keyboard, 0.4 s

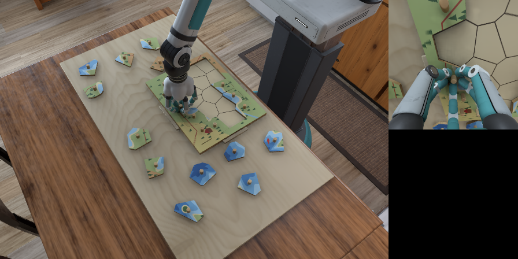R -60 867 645, 0 100 0, 88 0 -47, 22, tips 0 -18 146, 19 -6 146, 11 16 146, -12 16 146, -19 -6 146. Base. Camera 907, -1 85 53, 100 1 0

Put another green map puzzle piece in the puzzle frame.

> a1 r11 s2 q1 x1 thumb 0 3 -2 index -4 1 -1 middle -3 -4 -1 ring 3 -4 -2 little 4 2 -1
